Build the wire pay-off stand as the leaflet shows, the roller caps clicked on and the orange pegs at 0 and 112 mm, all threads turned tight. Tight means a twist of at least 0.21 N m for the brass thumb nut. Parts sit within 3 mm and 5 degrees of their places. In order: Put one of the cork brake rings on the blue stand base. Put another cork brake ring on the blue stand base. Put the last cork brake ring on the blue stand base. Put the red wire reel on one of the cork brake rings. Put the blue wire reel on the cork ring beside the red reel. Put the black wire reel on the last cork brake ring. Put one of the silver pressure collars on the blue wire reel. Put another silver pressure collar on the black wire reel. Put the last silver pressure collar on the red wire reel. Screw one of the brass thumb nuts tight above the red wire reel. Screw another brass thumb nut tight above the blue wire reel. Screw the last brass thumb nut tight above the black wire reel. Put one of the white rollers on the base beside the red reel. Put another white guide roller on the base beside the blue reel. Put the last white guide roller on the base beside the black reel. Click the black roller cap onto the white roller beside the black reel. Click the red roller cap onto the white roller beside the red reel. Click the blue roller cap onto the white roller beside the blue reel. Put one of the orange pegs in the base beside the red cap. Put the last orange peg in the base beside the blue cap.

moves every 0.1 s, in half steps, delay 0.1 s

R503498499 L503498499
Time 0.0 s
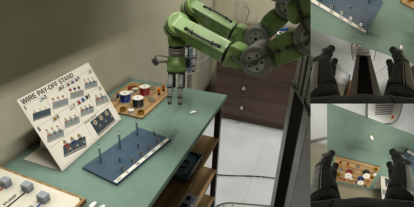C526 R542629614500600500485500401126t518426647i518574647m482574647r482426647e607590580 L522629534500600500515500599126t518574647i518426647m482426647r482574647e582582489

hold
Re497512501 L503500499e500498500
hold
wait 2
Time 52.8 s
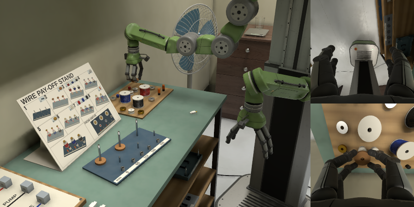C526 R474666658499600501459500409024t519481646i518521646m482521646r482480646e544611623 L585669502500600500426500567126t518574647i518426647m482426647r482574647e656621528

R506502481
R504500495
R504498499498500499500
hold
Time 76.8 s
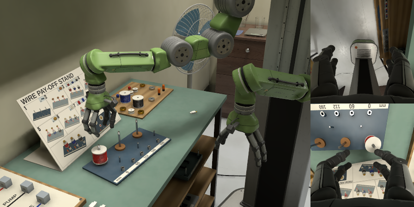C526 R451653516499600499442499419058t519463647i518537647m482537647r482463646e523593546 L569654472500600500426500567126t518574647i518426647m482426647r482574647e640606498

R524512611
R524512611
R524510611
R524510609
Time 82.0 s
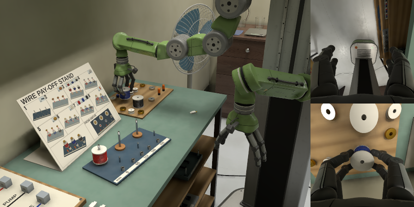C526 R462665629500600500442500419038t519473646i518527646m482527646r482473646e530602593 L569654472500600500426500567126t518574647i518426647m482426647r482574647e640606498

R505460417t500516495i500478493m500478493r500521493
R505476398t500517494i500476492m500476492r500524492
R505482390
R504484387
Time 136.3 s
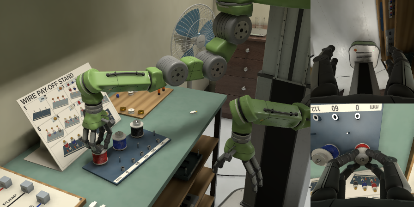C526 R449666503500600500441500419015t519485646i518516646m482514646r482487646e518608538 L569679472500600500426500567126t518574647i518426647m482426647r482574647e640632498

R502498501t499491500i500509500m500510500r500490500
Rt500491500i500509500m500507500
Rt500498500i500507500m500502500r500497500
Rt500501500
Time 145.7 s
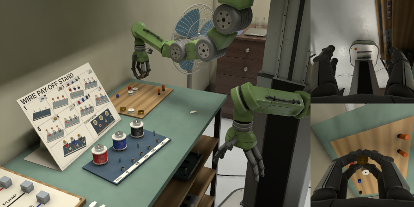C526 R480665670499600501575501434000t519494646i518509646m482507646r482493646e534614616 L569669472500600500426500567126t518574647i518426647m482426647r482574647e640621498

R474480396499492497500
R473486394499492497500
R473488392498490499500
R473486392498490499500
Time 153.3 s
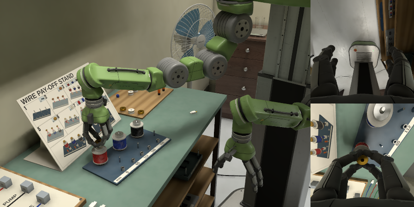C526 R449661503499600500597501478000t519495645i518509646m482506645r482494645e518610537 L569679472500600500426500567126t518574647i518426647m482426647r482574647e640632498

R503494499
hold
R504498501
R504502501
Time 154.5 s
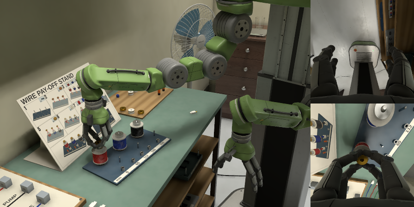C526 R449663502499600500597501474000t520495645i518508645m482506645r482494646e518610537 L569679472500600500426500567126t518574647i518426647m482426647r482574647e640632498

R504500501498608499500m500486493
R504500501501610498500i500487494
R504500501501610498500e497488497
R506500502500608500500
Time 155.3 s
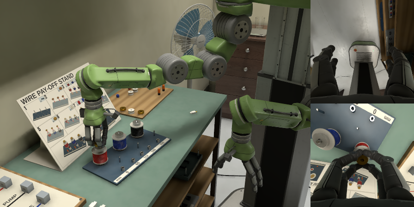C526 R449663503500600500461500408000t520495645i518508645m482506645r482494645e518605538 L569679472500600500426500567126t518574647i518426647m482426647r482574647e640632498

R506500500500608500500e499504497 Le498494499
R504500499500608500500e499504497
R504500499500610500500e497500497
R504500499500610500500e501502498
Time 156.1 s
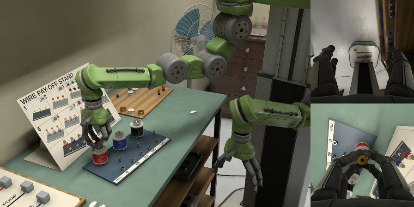C526 R449663503500600500406500535000t520495645i518508645m482506645r482494645e518606538 L569679472500600500426500567126t518574647i518426647m482426647r482574647e640632498

R504500499500610500500e498500499
R504500499500608500500e498502499
R504500499500608500500
R504500499500602500500e500500500 Le498498499
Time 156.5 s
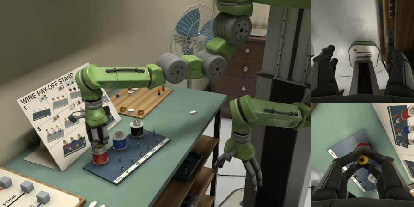C526 R449663503500600500461500592000t520495645i518508645m482506645r482494645e518605538 L569679472500600500426500567126t518574647i518426647m482426647r482574647e640632498

R504500499500564500500
hold
hold
R504500499500500500500
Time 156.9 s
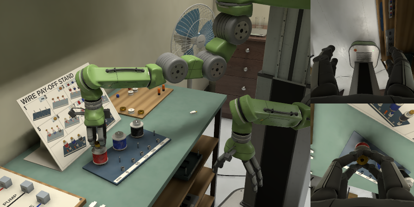C526 R449663503500600500499500600000t520495645i518508645m482506645r482494645e518605538 L569679472500600500426500567126t518574647i518426647m482426647r482574647e640632498

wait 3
R504500499500498500500t499503498i500492496m500492496r500509496
Rt499495500i500501499m500502499r500498499
R504500499500490500500t499490501i500507501m500509501r500491501
R504500499500454500500t499490502i500508502m500511502r500490502
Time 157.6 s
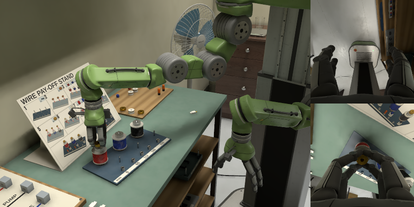C526 R449663503500600500499500600000t520494645i518509645m482506645r482493645e518605538 L569679472500600500426500567126t518574647i518426647m482426647r482574647e640632498

R504498499500414500500t499491502i500507502m500511502r500490502
R502498501500396500500i500505501m500505501r500495501
R502496501499392502500t500499500i500501500m500501500r500499500
R502496501499392502500t500501500i500499500m500499500
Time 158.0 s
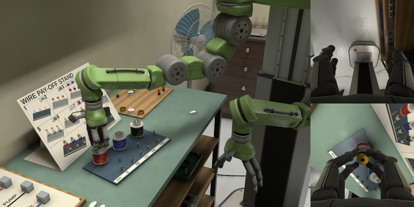C526 R449663503501600500448500586018t519483647i518517647m482517647r482483647e518607537 L569679472500600500426500567126t518574647i518426647m482426647r482574647e640632498

R504496501500392500500
R504496501500392500500t500501500
R502496501500392500500
R502498501500392500500
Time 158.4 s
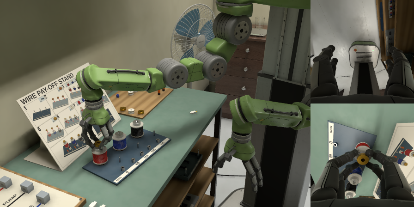C526 R449663503500600500402500522017t519484647i518516647m482516647r482483647e518611537 L569679472500600500426500567126t518574647i518426647m482426647r482574647e640632498

R502498501500392500500
R504498501500392500500
R504496499500392500500
R504496501500392500500
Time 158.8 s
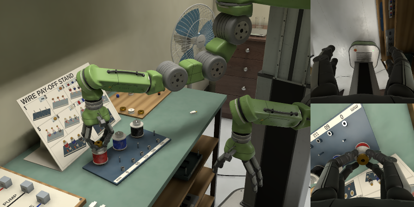C526 R449663503500600500423500436016t519484647i518516647m482516647r482483647e517614537 L569679472500600500426500567126t518574647i518426647m482426647r482574647e640632498

R504498501500392500500
R502498501500392500500
R503498499500392500500
R504496499500392500500
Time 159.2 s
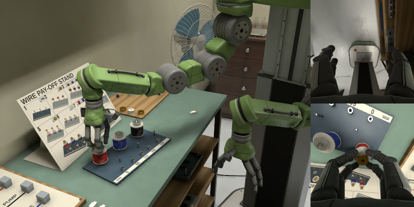C526 R449663503500600500494500400016t519484647i518516647m482516647r482483647e517616537 L569679472500600500426500567126t518574647i518426647m482426647r482574647e640632498

R504498501500392500500
R504498501500392500500
R502496501500392500500
R502496501499392502500
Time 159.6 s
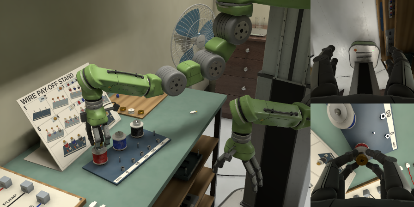C526 R450663503501600499560499420016t519484647i518516647m482516647r482483647e516618537 L569679472500600500426500567126t518574647i518426647m482426647r482574647e640632498

R504498499499392502500
R504498501500392500500
R502496501500392500500
R502496501500392500500
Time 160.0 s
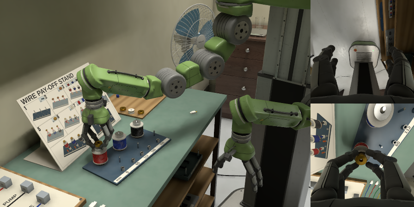C526 R450663503501600500599499489016t519484647i518516647m482516647r482483647e516620537 L569679472500600500426500567126t518574647i518426647m482426647r482574647e640632498

R504498499500392500500
R504496499499392502500
R504498501499400502500
R504498501500438500500
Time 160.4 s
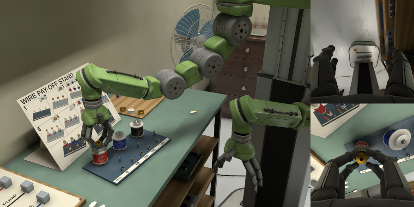C526 R450662503500600500570500571016t519484647i518516647m482516647r482483647e515622536 L569679472500600500426500567126t518574647i518426647m482426647r482574647e640632498

R504496501500478500500
hold
hold
Rt500501500i500497500m500497500r500504500
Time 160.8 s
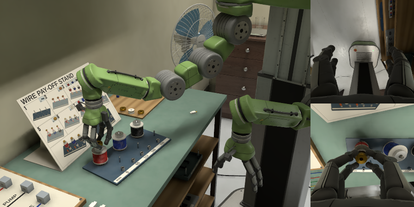C526 R450662503501600500556500583016t519484647i518516647m482516647r482483647e515622536 L569679472500600500426500567126t518574647i518426647m482426647r482574647e640632498

Ri500494500m500495500r500506500
Rm500494500r500506500
Ri500494500m500494500r500506500
Ri500499500m500494500r500506500
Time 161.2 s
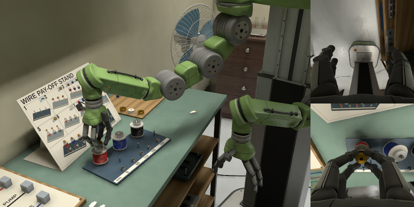C526 R450662503501600500556500583012t519484647i518512647m482512647r482489647e515622536 L569679472500600500426500567126t518574647i518426647m482426647r482574647e640632498

Rm500494500r500506500
Rt500503499i500495498m500497499r500504498
Rt500507497i500488495m500493496r500508496
R504498501500506500500t500510496i500485493m500490494r500511494
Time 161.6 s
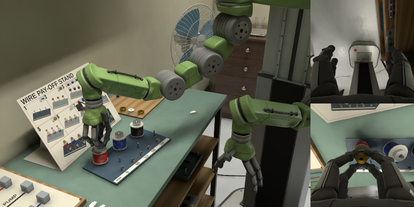C526 R450662503501600500556500583010t519485647i518511647m482506647r482492647e515622536 L569679472500600500426500567126t518574647i518426647m482426647r482574647e640632498

R504498499500542500500t500508497i500487494r500511494
R503496499500582500500i500488495r500511495
R504496499500600500500t499507497i500488495m500490495r500512494
R504496501502604501500t499508497i500487494m500489495r500513494
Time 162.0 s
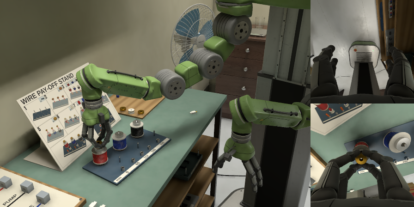C526 R450662503501600500584499554003t519488645i518507646m482505645r482493646e515621537 L569679472500600500426500567126t518574647i518426647m482426647r482574647e640632498

R502496501502602501500t499509497i500485494m500487494r500515493
R504496501500602500500t500509496i500485493m500487493r500515492
R503496503500604500500t500509496m500486493r500516492
R503496503500604500500
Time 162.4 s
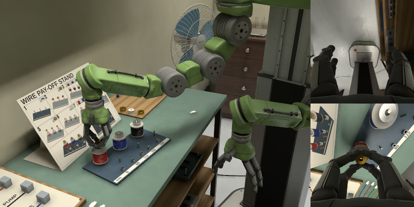C526 R450662502501600499598499480001t519489646i518505646m482505645r482494646e516619537 L569679472500600500426500567126t518574647i518426647m482426647r482574647e640632498

R503496503502604501500e502492501
R504496506502604501500
R504496506500604500500
R506496506500604500500
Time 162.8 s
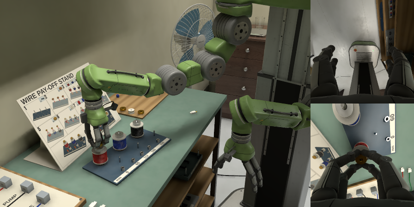C526 R449663502500600499548499412000t519490645i518505646m482505645r482494646e517616537 L569679472500600500426500567126t518574647i518426647m482426647r482574647e640632498

R507496504500604500500
R509496505500602500500e501490498
R509496505501602498500e499492497
R509496503501604498500e501486498 Le496500499
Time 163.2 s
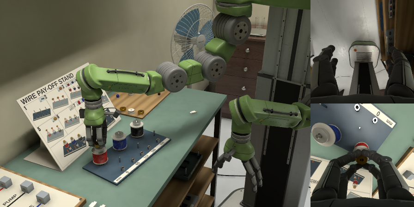C526 R449662502500600499473499404000t519492644i518505646m482506646r482495646e517613537 L568679472500600500426500567126t518574647i518426647m482426647r482574647e640631498

R509496503502604501500
R509498503500604500500
R509498503500604500500
R510496501501602498500
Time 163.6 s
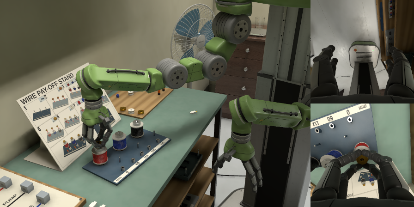C526 R449663503499600500413499451000t519492644i518506646m482507646r482495645e518609538 L569679472500600500426500567126t518574647i518426647m482426647r482574647e640632498

R508496501501602498500
R508498501500602500500
R508496501500604500500e499494497
R508496501500604500500e497504497
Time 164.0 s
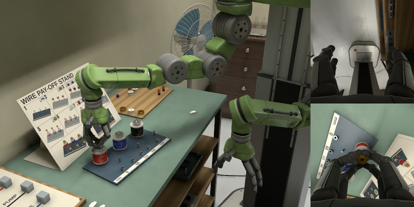C526 R449663503500600500401500516000t519493644i518506646m482507646r482496645e518606538 L569679472500600500426500567126t518574647i518426647m482426647r482574647e640632498

R508498501500604500500e499504497
R508498501500602500500e499500497
R508496501500602500500e497500497
R508496501500596500500e497500497
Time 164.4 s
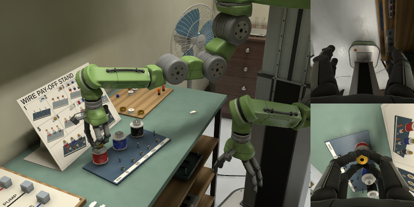C526 R449663503500600500441500580000t519492644i518506646m482507646r482495645e518606538 L569679472500600500426500567126t518574647i518426647m482426647r482574647e640632498

R508498501500560500500
R509496499500522500500
hold
hold
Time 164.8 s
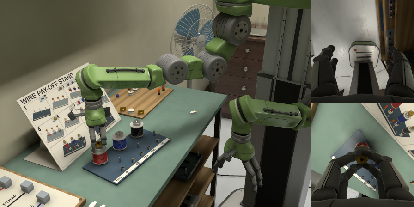C526 R449663503500600500474500597000t519492644i518505646m482506645r482495646e518606538 L569679472500600500426500567126t518574647i518426647m482426647r482574647e640632498

Rt499506498i500486493
Rt499503499i500491495m500490495r500509495
R509496499500496500500t499497501i500502499m500501499r500498499
R509498499500490500500t499493502i500510501m500509501r500490501
R509498499500456500500t499492502i500511501m500509501r500489501
R506496500500418500500t499493502i500510501m500509502r500489502
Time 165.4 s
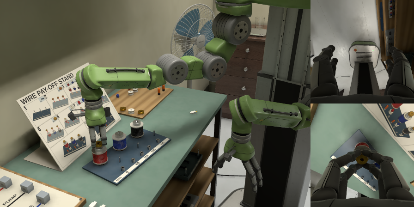C526 R449663503500600500472500596004t519489645i518509646m482508645r482492645e518606538 L569679472500600500426500567126t518574647i518426647m482426647r482574647e640632498

R504498501500398500500t500497501r500495501
R502500501500394500500i500503500m500502500r500499500
R502500501501396498500t500501500i500499500e494522498 Le498498499
R502498501500396500500i500498500
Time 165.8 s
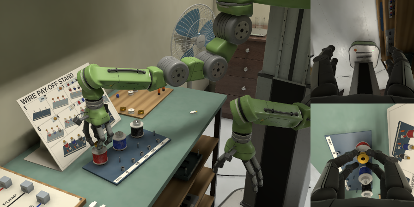C526 R450662503500600500417499556020t518483647i518518647m482516647r482483647e518609538 L569679472500600500426500567126t518574647i518426647m482426647r482574647e640632498

R504498501500396500500r500501500
R504496501500398500500
R504496499500396500500i500499500
R502496501500396500500
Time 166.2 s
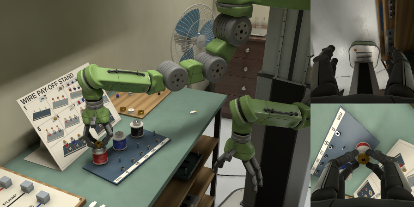C526 R450663503500600500404500473017t518484647i518517647m482516646r482484647e518614537 L569679472500600500426500567126t518574647i518426647m482426647r482574647e640632498

R502498501500396500500
R502498501500396500500m500499500
R503498499500398500500
R504498499500398500500
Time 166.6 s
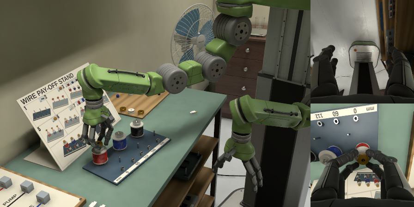C526 R449662503500600500450500413016t518484647i518516647m482516646r482484647e517616537 L569679472500600500426500567126t518574647i518426647m482426647r482574647e640632498

R504498501500396500500
R502498501500396500500
R502498501500396500500
R504498501500396500500
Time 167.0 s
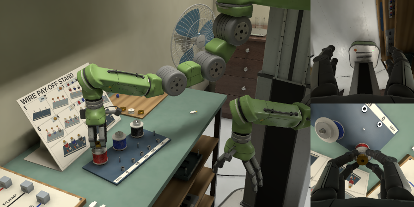C526 R450662503500600499516499401016t518484647i518516647m482516646r482484647e517618537 L569679472500600500426500567126t518574647i518426647m482426647r482574647e640632498

R504498501500396500500
R503496499500396500500
R503496499499396502500
R504498499499398502500
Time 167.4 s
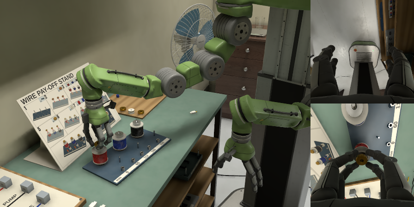C526 R449662503501600500586499449016t518484647i518516647m482516646r482484647e516620537 L569679472500600500426500567126t518574647i518426647m482426647r482574647e640632498

R504498501500398500500
R502498501500396500500
R502498501500396500500
R504498501500396500500
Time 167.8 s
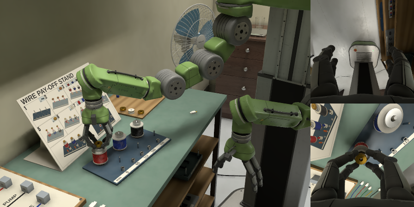C526 R450663503501600500597499524016t518484647i518516647m482516646r482484647e515621536 L569679472500600500426500567126t518574647i518426647m482426647r482574647e640632498

R504496501499396502500
R504498499499404502500
R504496499500440500500
R504498501500478500500
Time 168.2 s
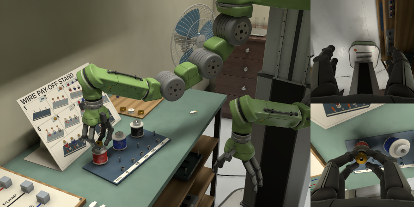C526 R450663503500600500557500582016t518484647i518516647m482516646r482484647e515623536 L569679472500600500426500567126t518574647i518426647m482426647r482574647e640632498

Rt500500499
R504498501
Rt500501500i500497500m500498500r500503500
Rt500500501i500495500m500495500r500506500
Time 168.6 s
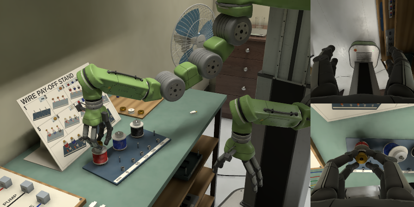C526 R450663503500600500554500584017t518483646i518516647m482516646r482484647e515623536 L569679472500600500426500567126t518574647i518426647m482426647r482574647e640632498

Rt500499500i500495500
Rt500500499i500495500m500495500r500506500
Ri500494500m500495500r500506500
Ri500499500m500495500r500506500
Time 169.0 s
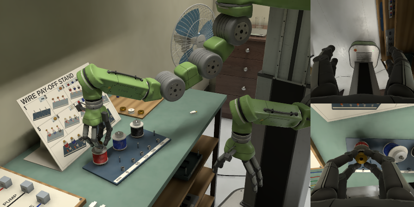C526 R450663503500600500554500584013t518483646i518511647m482510647r482490647e515623536 L569679472500600500426500567126t518574647i518426647m482426647r482574647e640632498

Rm500495500
Rt500501500i500495498m500498499r500504498
Rt500506498i500488495m500492496r500510495
Rt500509497i500483493m500487493r500515492
R503498499500508500500t500509496
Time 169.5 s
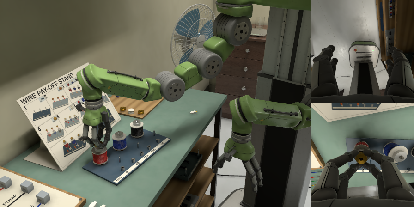C526 R450663503500600500554500584010t518484646i518510647m482507646r482494647e515623536 L569679472500600500426500567126t518574647i518426647m482426647r482574647e640632498

R503496499500544500500t500509496i500484492m500487493r500515492
R503496499500580500500t500508497i500484492m500485493r500516492
R503496499499600502500
R503494499499604502500
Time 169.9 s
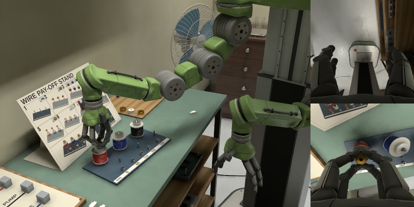C526 R450663503501600500577499564002t519488644i518506645m482504645r482497645e515622536 L569679472500600500426500567126t518574647i518426647m482426647r482574647e640632498

R502496501500604500500i500485493
R502496501500604500500i500485493r500515493
R501496503500604500500
R503496503500604500500
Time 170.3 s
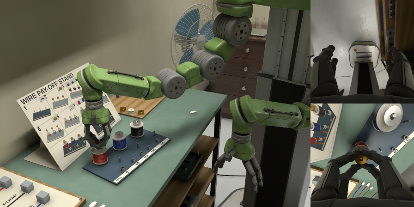C526 R450663502500600499598500482000t519488645i518505646m482504645r482497646e516619537 L569679472500600500426500567126t518574647i518426647m482426647r482574647e640632498

R503496503502604501500e500490500
R503496505503602499500
R504496506500602500500
R506496506500604500500
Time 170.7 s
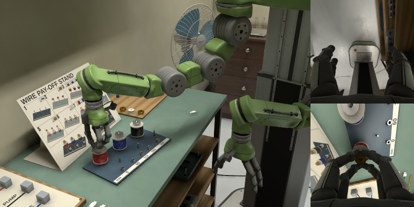C526 R449663502500600500558500418000t519489645i518504646m482504645r482497646e517617537 L569679472500600500426500567126t518574647i518426647m482426647r482574647e640632498

R506496506500604500500
R508496507500604500500e500490500
R508496507501604498500t499507497i500485492m500485493r500515492e498494499
R509496505501604498500i500484492e500488500 Le496502499
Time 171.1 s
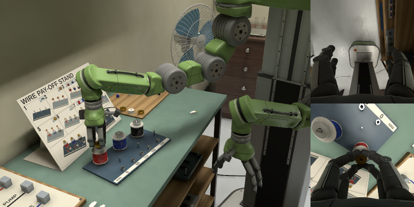C526 R449663502499600499484499401000t519490644i518505646m482505646r482498646e517615537 L568679472500600500426500567126t518574647i518426647m482426647r482574647e640632498

R511496506502604501500t499507497
R511498504502602501500
R511498504501602498500r500515492
R510498501501604498500
